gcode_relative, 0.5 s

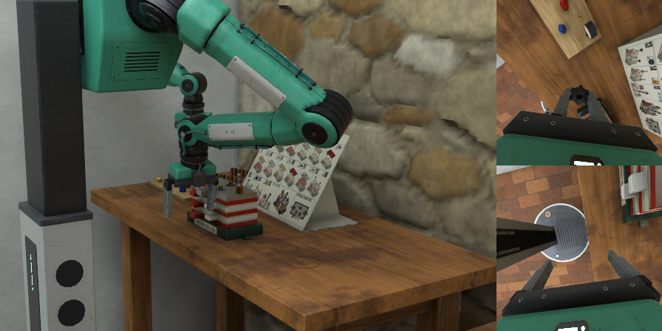R 198 -65 946, -1 18 -98, 100 0 -1, 110. L 437 362 998, 0 0 -100, 74 -67 0, 34. Base. Camera -639 -1700 1457, 51 83 -21, 85 -53 0

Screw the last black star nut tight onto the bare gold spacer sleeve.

T1 G91 G1 X0.0 Y-0.3 Z0.0 A0.0 B0.0 C0.0 S110.0
T2 G91 G1 X-13.0 Y-118.9 Z44.1 A0.2 B-0.1 C7.1 S0.3
